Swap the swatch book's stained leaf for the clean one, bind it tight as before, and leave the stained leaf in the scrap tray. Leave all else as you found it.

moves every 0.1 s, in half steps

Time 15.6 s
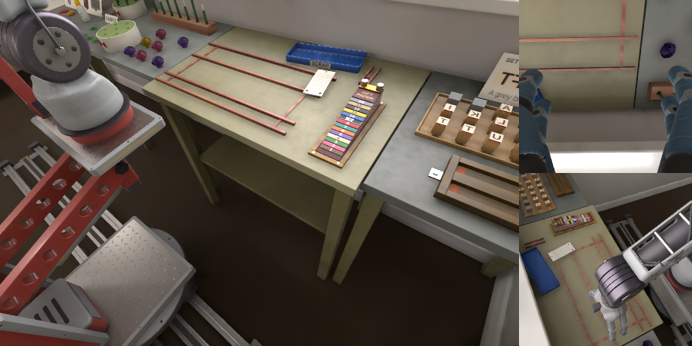C552 R450543467500600500421500561126t518426647i518574647m482574647r482426647e404441396

hold
B500497500
B500489500
B500478500
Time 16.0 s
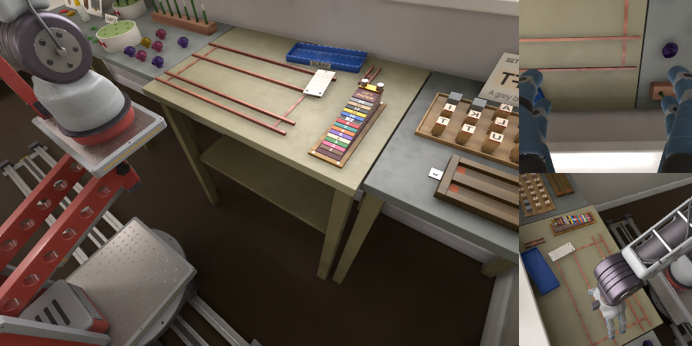C552 R452543466500600499421500561126t518426647i518574647m482574647r482426647e405441395

B500466500
B500456500
B500447500
B500440500
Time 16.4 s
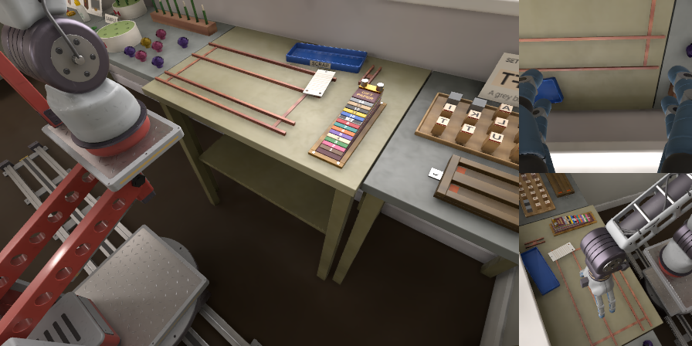C552 R467543454500600499421500561126t518426647i518574647m482574647r482426647e419441384

B500435500
B499432500
B499430500
B500430500
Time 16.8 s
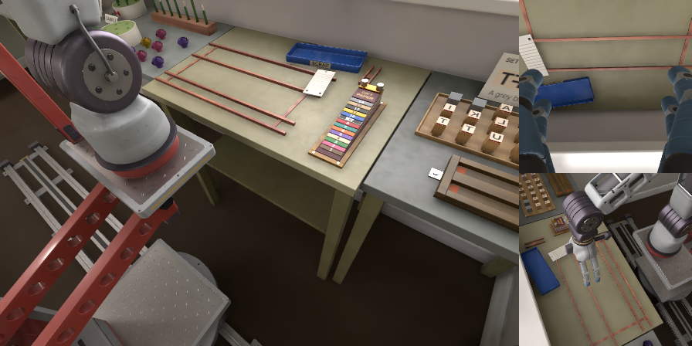C552 R487542439500600500421500561126t518426647i518574647m482574647r482426647e441441367

B500432500
B500437500
B500443500
B500451499
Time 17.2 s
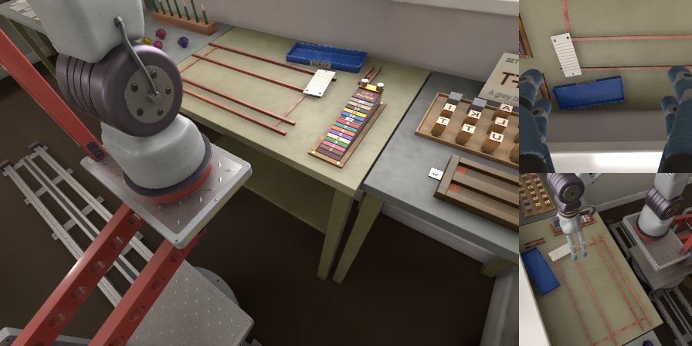C552 R508543423500600500421500561126t518426647i518574647m482574647r482426647e462441351

B500460499
B500470500
B500481501
hold
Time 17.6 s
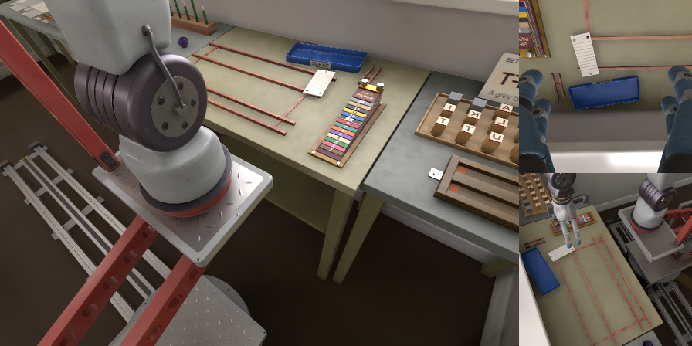C552 R519543414500600500421500561126t518426647i518574647m482574647r482426647e473441343

hold
hold
B500499500 E509505
E533518
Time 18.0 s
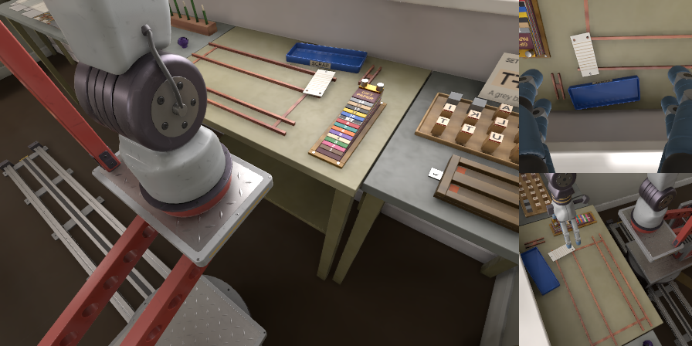C552 R519543414500600500421500561126t518426647i518574647m482574647r482426647e473441343

E566536
E594552
E606559
E597554
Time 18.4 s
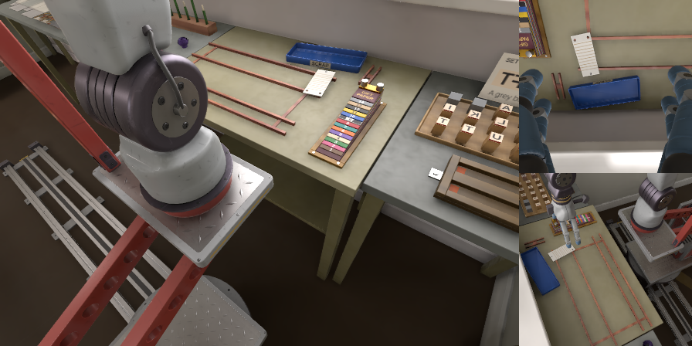C552 R519543414500600500421500561126t518426647i518574647m482574647r482426647e473441342

E568538
hold
hold
hold
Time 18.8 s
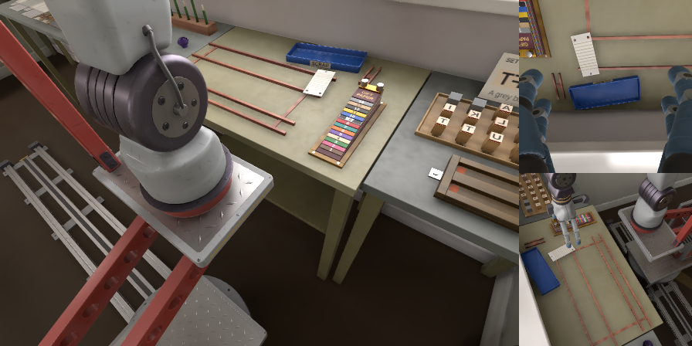C552 R519543414500600500421500561126t518426647i518574647m482574647r482426647e473441342

hold
hold
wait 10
R505500496500514500500t500501500i500499500m500499500r500501500
R512500491500532500500t500504500i500496500m500496500r500504500
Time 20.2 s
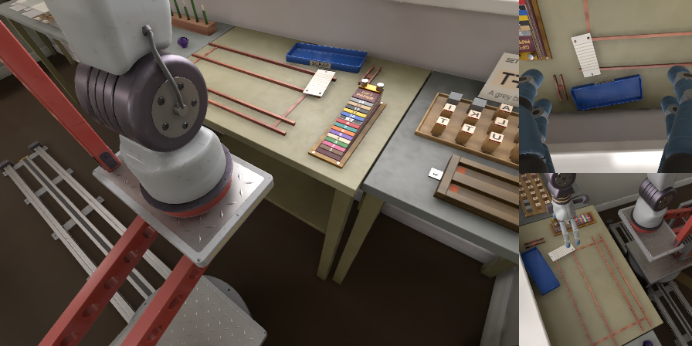C552 R520543413500600500425500566126t518427647i518573647m482573647r482427647e473441342

R524500482500558500500t500508500i500493500m500493500r500507500
R531500474500582500500t500510500i500491500m500491500r500509500
R534500469500598500500t500510500i500490500m500490500r500510500
R533502466500604500500t500508500i500490500m500490500r500510500
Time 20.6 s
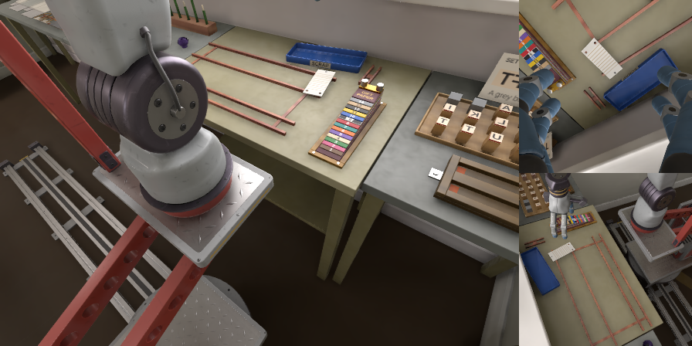C552 R526543408500600500475500597105t518440647i518561647m482561647r482439647e474441341

R531502465500608500500t500506500i500489500m500489500r500511500
R528504463500610500500t500505500i500489500m500489500r500511500
R525504464500608500500t500505500i500489500m500489500r500511500
R521506466500608500500t500506500i500490497m500489497r500510497
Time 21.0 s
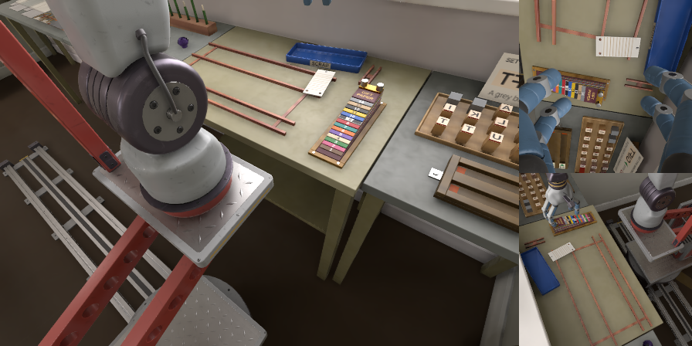C552 R532543400499600500550500586085t518447647i518547647m482547647r482453647e475440338

R518508469498608499500t500508499i500489492m500489492r500511492
R517510470498608499500t500508499i500489488m500490488r500511488
R516512472500608500500t500509496i500490487m500491487r500510487
R515514474500610500500t500509492i500491491m500491491r500509491
